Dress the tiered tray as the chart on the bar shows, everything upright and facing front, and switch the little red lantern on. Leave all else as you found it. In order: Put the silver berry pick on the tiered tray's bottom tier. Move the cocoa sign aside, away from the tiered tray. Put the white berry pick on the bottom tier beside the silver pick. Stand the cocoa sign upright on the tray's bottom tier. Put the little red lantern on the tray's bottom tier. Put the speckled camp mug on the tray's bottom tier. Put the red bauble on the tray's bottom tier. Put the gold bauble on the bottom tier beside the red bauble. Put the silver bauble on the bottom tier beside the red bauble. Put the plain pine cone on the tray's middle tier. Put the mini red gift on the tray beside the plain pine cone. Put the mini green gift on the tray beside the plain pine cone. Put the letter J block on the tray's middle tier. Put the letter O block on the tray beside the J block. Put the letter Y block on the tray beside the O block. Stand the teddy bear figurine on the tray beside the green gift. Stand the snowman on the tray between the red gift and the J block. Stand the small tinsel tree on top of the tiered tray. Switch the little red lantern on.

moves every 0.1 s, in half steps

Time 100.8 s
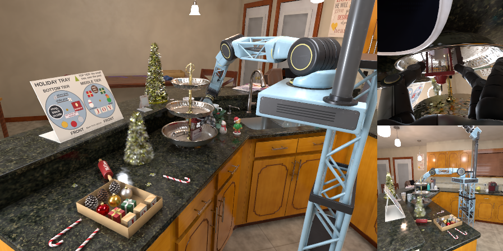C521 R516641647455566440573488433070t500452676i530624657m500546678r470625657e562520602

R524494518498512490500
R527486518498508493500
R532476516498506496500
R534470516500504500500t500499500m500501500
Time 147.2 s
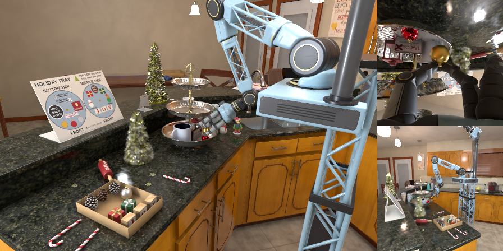C521 R531623584425563520468492406007t500482675i530615665m500513678r470615665e540472576

R457536553506532508500
R453550544506524503500
R454564528503514494500
R458568515497506489500
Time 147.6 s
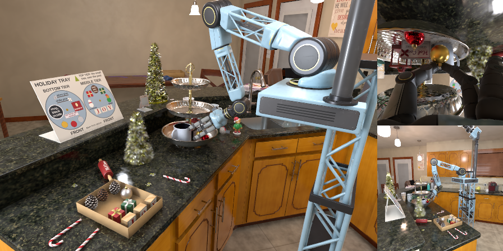C521 R521634595429561535452494413007t500482675i530615665m500513678r470615665e536481577

R470560505493498485500
R483546503492494482500
R494524503495496487500
R497508500
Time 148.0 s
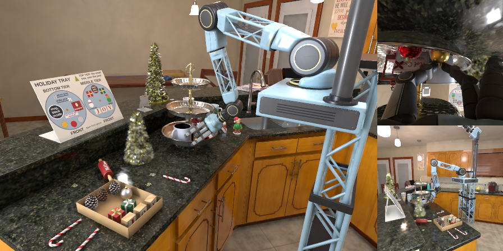C521 R518643595434569531453495412007t500482675i530615665m500513678r470615665e532484574

hold
R500500500499500499500
hold
hold
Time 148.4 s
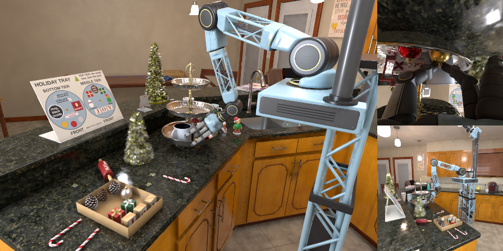C521 R518643595435569530453495412007t500482675i530615665m500513678r470615665e532484574

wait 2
R499502499
R499504499
R500504500
R500504500
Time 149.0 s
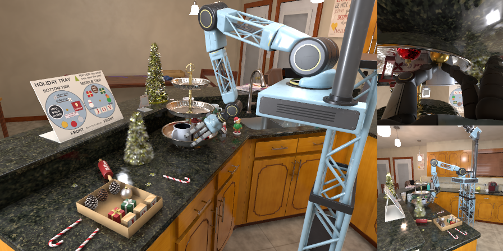C521 R518643595435569530453495412007t500482675i530615665m500513678r470615665e532484574

hold
R500504500
hold
R500504500
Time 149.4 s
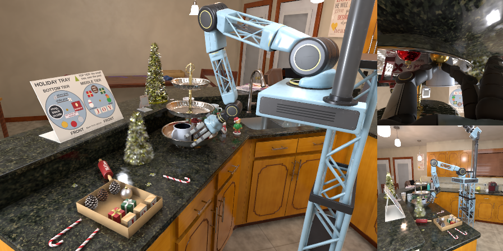C521 R518644595435569530453495412007t500482675i530615665m500513678r470615665e531485574

R500504500
R500504500
R500500500
hold
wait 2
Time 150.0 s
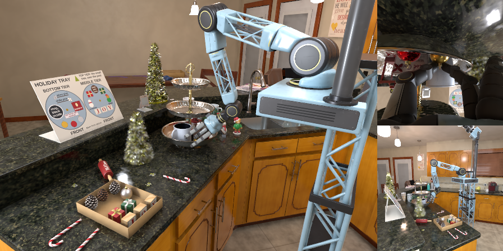C521 R518644595435569530453495412007t500483675i530615665m500513678r470615665e531485574

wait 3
Rt500501500i500503497m500498500
Ri500501499m500499500
Rt500499500i500501500m500501500
hold
R500500500t500498500m500501500
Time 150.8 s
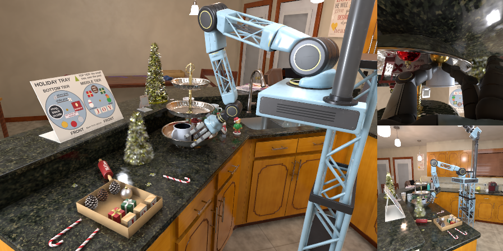C521 R518644595435569530453495412009t500482675i530614666m500514678r470615665e531485574

Ri500501500m500501500
Rt500496500i500501500m500503500
Rt500493500i500503498m500509500r500503498
Rt500492501i500506495m500509500r500506495
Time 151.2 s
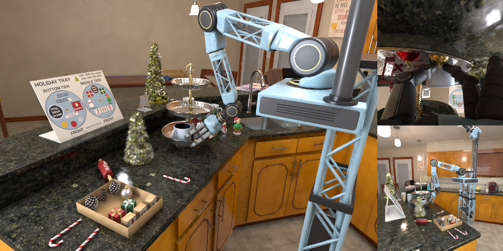C521 R518644595435569530453495412015t500478675i530616665m500517678r470616664e531485574

Ri500507494r500507494
Rt500498500i500506495r500506495
Ri500504496
Rr500502498
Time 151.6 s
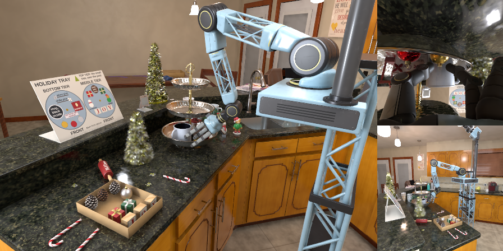C521 R518644595435569530453495412027t500474676i530624658m500524678r470624658e531485574

Ri500501499
Ri500505496r500501499
Ri500505496
Ri500502498
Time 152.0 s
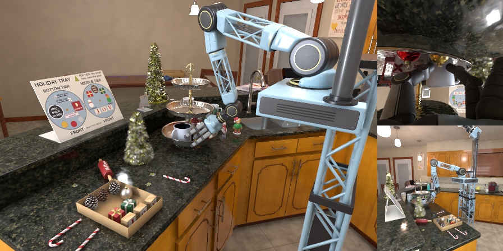C521 R518644595435569530453495412026t500474676i530625657m500524678r470625657e531485574

R503496500t500499500
R511484494502500504500i500501499
R522470485502500510500
R535456469500496511500
